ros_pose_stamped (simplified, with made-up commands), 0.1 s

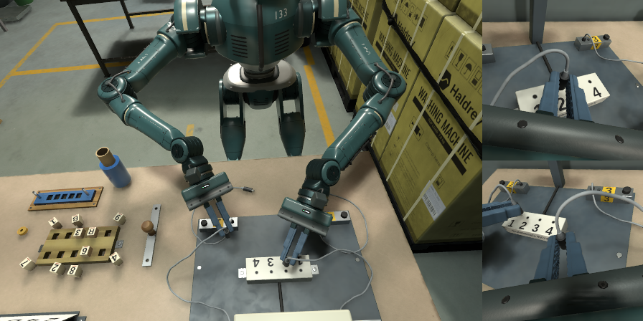R 656 -120 903, 77 39 -51, 45 -89 0, 11. L 719 19 876, 78 -46 -42, -50 -87 3, 11. Base. Camera 956 -38 1493, -65 -5 -76, 2 100 -9
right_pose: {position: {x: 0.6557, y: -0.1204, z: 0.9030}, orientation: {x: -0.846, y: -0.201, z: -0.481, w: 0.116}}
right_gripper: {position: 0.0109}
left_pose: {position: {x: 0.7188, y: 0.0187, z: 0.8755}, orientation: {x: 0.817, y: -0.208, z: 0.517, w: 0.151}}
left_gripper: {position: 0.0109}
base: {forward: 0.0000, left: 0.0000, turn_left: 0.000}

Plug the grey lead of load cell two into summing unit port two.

right_pose: {position: {x: 0.6557, y: -0.1204, z: 0.9031}, orientation: {x: -0.846, y: -0.201, z: -0.481, w: 0.116}}
right_gripper: {position: 0.0005}
left_pose: {position: {x: 0.7273, y: 0.0181, z: 0.8723}, orientation: {x: 0.813, y: -0.206, z: 0.523, w: 0.153}}
left_gripper: {position: 0.0000}
base: {forward: 0.0000, left: -0.0002, turn_left: 0.000}
